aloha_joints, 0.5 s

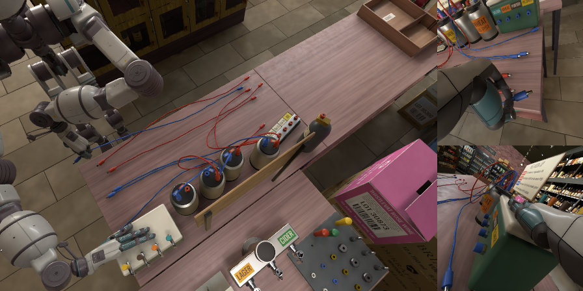R joints 104 20 -72 32 136 -67 -83, 979 -96 110, 8 45 -89, 21 87 46, 35, tips 71 129 91, 38 178 118, 7 190 122. L joints 120 13 -109 130 56 -101 153, 492 -96 69, 2 -16 -99, -85 -51 7, 0, tips 24 -46 134, 28 -66 136, 9 -55 79. Torso joints 412. Base. Camera 1188 134 1184, -30 27 -91, 58 81 4
[2.103, 0.231, -1.897, 2.268, 0.985, -1.756, 2.666, 0.00, 0.024, -0.046, 0.134, 0.028, -0.066, 0.136, 0.009, -0.055, 0.079, 1.818, 0.357, -1.258, 0.563, 2.376, -1.176, -1.449, 0.29, 0.071, 0.129, 0.091, 0.038, 0.178, 0.118, 0.007, 0.190, 0.122, 0.412, 0.000, 0.000, 0.000]

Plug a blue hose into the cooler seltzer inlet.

[2.116, 0.265, -1.866, 2.255, 1.020, -1.748, 2.644, 0.00, 0.026, -0.057, 0.128, 0.030, -0.055, 0.130, 0.009, -0.055, 0.079, 1.790, 0.338, -1.240, 0.519, 2.384, -1.174, -1.525, 0.28, 0.075, 0.127, 0.092, 0.038, 0.175, 0.122, 0.006, 0.185, 0.130, 0.411, 0.000, 0.000, 0.000]
